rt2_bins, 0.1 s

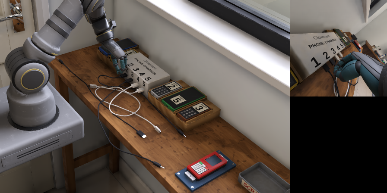R 430 109 863, 1 2 -100, 18 -98 -1, 0, tips 14 37 101, 18 46 103, 4 50 103. Base. Camera -267 -941 1689, 50 63 -60, 81 -59 5

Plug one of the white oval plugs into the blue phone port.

0 127 128 130 129 127 143 203 128 128 128 128 128 128 128 128 128 128 128 128
